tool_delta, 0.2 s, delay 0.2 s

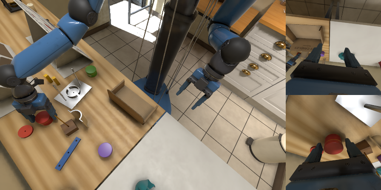R -360 602 193, 6 96 -28, 98 -1 20, 75. L 238 440 241, -31 91 -29, 67 0 -74, 70. Base. Camera 634, 11 87 49, 99 -13 0

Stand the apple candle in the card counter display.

R500500501500500500460 L500500500 B500500500
